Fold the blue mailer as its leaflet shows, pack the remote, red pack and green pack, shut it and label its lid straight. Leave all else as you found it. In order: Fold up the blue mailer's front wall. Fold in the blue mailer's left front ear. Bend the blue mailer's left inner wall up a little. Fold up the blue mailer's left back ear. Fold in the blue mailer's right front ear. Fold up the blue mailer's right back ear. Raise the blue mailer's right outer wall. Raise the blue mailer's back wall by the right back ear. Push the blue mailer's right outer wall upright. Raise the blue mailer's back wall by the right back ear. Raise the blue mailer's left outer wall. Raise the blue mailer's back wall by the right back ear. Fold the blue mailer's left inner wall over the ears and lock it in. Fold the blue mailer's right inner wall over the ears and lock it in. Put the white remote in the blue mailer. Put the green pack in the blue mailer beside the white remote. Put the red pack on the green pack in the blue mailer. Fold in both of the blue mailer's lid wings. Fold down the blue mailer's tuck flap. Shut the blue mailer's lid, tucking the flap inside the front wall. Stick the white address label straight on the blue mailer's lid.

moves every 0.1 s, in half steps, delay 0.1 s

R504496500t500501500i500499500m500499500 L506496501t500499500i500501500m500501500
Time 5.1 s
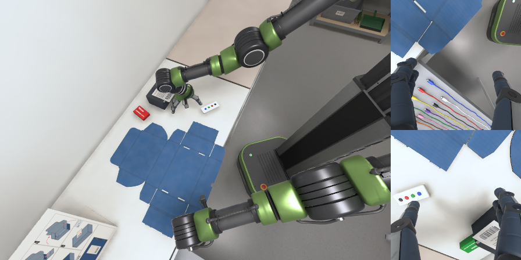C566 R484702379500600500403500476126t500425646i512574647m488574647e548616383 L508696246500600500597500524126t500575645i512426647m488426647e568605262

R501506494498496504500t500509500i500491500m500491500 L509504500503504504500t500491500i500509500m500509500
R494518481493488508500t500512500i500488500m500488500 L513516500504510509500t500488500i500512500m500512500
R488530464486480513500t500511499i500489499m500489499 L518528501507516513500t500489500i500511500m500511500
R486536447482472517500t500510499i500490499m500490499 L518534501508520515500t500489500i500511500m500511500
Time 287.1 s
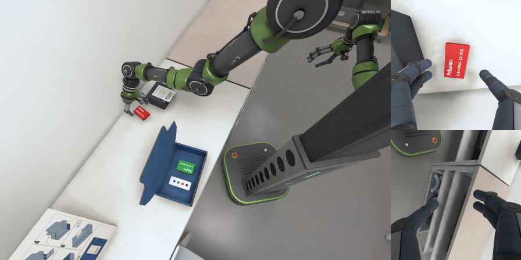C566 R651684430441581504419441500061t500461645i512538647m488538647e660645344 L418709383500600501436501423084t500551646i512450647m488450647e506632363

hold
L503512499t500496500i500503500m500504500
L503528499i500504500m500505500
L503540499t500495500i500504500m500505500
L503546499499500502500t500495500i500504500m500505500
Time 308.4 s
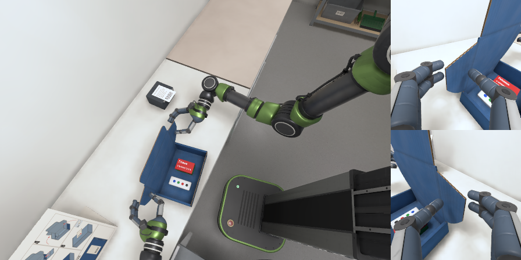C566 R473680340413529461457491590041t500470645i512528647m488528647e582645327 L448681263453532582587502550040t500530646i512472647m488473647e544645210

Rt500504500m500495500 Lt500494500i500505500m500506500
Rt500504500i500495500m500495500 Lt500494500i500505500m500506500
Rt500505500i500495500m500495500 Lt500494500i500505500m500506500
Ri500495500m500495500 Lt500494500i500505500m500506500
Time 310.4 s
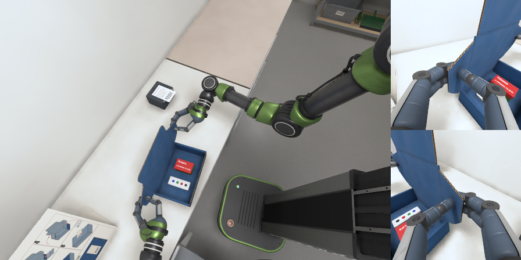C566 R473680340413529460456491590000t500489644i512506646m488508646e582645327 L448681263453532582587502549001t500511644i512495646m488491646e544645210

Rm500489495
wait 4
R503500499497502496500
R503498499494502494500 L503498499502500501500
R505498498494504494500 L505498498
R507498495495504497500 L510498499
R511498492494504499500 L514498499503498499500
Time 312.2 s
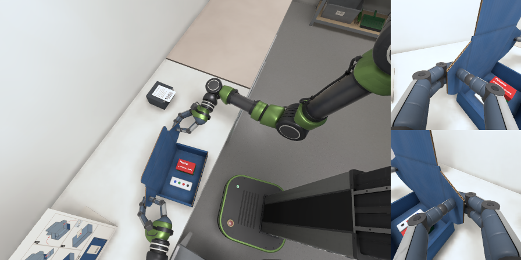C566 R476680338412529463461498592000t500492642i512506646m488509647e586646323 L452680263451530582586501551000t500508642i512494646m488490646e549646211

R508500461498518504500t500505499i500487494 L530502525505484503500t500495499i500514493
R505502457497520505500 L528504531505480503500i500516492m500513494
R502506458499520506500 L526504532504478505500
R500508459499522506500t500507497i500486493m500490496 L525506534504478505500m500509496
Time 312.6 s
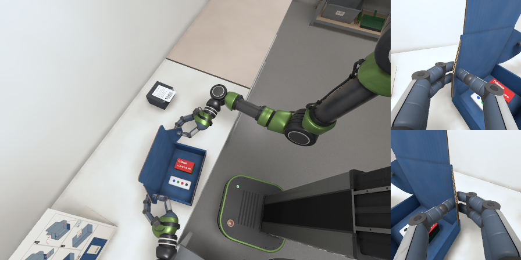C566 R477681333408527472471499596000t500491644i512507646m488506645e594647317 L456681267442527577580501560000t500508643i512493646m488493645e560647211

R499508461499522506500 L525508534504476505500
R499512456500526509500t500510495m500493497 L526512537505474507500
R503516452502526513500 L530516537506470510500t500491495m500506497
R516528454504524514500i500487494m500494497 L538526527504472514500i500513494m500504498
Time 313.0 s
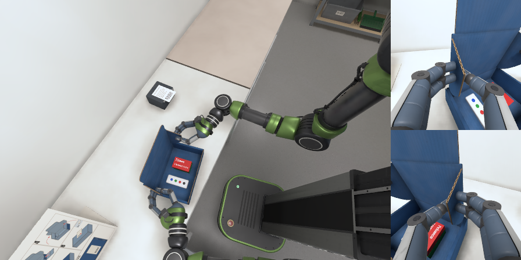C566 R477681328404523483482499598000t500489645i512508646m488505645e600647314 L458681271433524570572501569000t500511645i512492646m488495644e566647210

R528538461505520512500t500513493i500487495m500492496 L546536516502476513500t500487493m500506497
R525536470 L538536509498484508500
R515524481503504504500
hold
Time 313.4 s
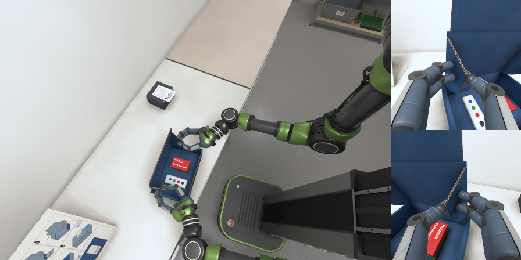C566 R480685324401516497496496600004t500490644i512513647m488508646e608646310 L464685273421517559560504580003t500510644i512487647m488492645e576646208

hold
hold
hold
R510514490503492504500 L514516503502508505500
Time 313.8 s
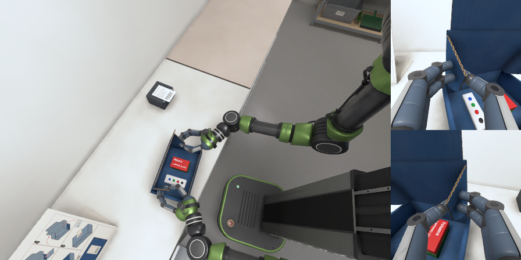C566 R481686323401515498498496600004t500490644i512513647m488508645e609645310 L465686273420516557558505581003t500509643i512487647m488492645e577645207

R522524489507490508500 L528526499502510513500
R532532488507488513500 L539534496504512518500
R534536487508488514500 L542536493503512520500
R531536489508488514500 L538538493502512517500
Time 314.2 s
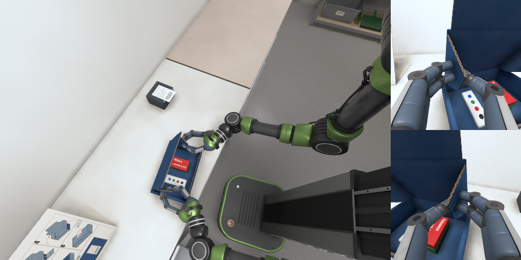C566 R484689323401510496495493600004t500490644i512514647m488508645e610645310 L468689272420509560560508579003t500509643i512487648m488492645e578645207

R527536492508488514500 L532538492501512514500
R523536495508488514500 L524538493500510513500
R521534495509490512500 L520536493501508512500
R514526496507492508500 L515526494498506508500
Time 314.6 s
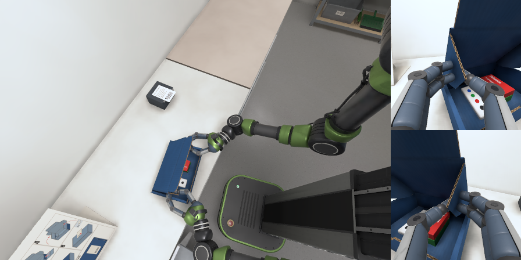C566 R488694322400502492492489599003t500490644i512513647m488507645e608646310 L472694270422502563563512577002t500509643i512487647m488492645e577646208

hold
Lt500490495m500509496
L505506503
R501502494
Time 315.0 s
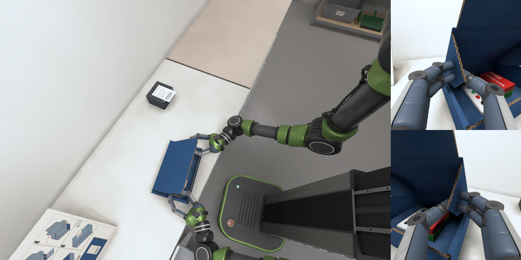C566 R490696322400499490491486599003t500491643i512513647m488507645e606646310 L473696269423499564563514576002t500509643i512488647m488492645e576646209

hold
Rt500508497i500487496m500492497
R501500494t500503499i500495499m500497499
R504500493t500499500i500501500m500501500
R506500494t500498500i500502500m500502500
R507500495t500497500i500502500m500503500
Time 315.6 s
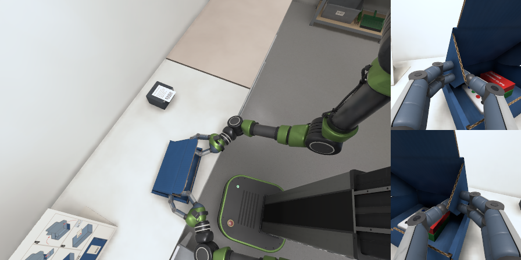C566 R490696322400499490490486599005t500490644i512515648m488508646e606646310 L473696269423499564563514576001t500509643i512489647m488493645e576646209

R515498492t500496500i500502499m500504500 Li500515494m500509496
R526498489t500489501i500508498m500514500
R541498488502496501500t500490501i500508498m500515500 L504502502500502500500
R553496490503492499500t500492501i500506498m500514500
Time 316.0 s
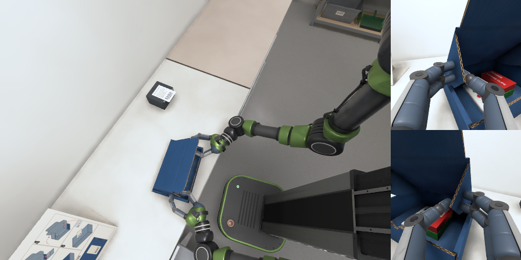C566 R492696321401500489490486598017t500484644i512521648m488515646e608646309 L473696269423500564564514576000t500509643i512490647m488493645e576646209

R562494507507486499500m500510500
R565490524511482497500t500498500i500499499m500504500
R552486538516478495500i500498500m500498500 Li500513495
R535480544522476494500i500497501m500495501
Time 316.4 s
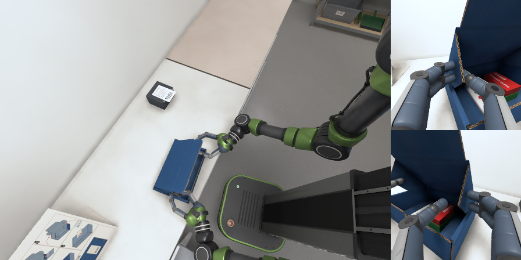C566 R501696321401501483484483597035t500476645i512527646m488529646e610645305 L474696269424499565564514576000t500509643i512491647m488494645e575646209

R515474544528474490500
R502468542533472489500t500499500
R493462537538472489500
R492458532541474488500
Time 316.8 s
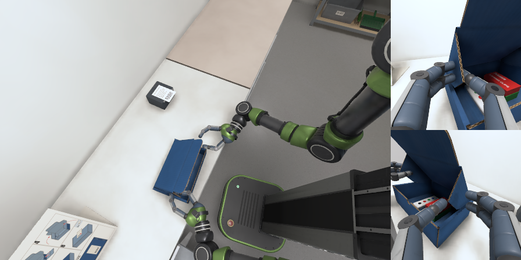C566 R505692328405508471470472591032t500476645i512525647m488524647e607645304 L474696269424499565564514576000t500509643i512491647m488494645e575646209

R490454527542476489500
R489450521545480488500
R491448516547482489500
R493444510549484490500
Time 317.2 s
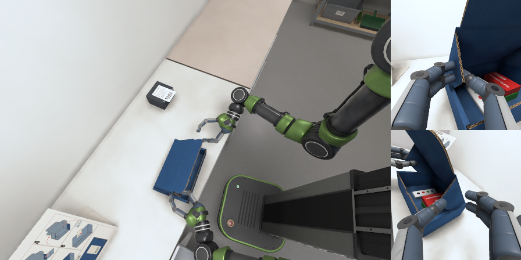C566 R503686332410522461456455577032t500475645i512524647m488524647e604646307 L474696269424499565564514576000t500509643i512491647m488494645e575646209

R495442504548486492500
R497438501549488494500
R498436495550490495500
R500432491551490498500
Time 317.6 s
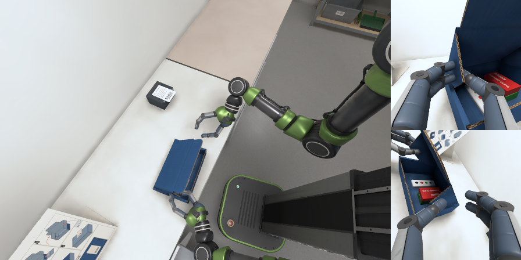C566 R502678333415537462447439559032t500475645i512524647m488524647e605646308 L474696269424499565564514576000t500509643i512491647m488494645e575646209

R501428482550492500500
R501424478549492502500
R498420467551492503500
R493418455550492504500
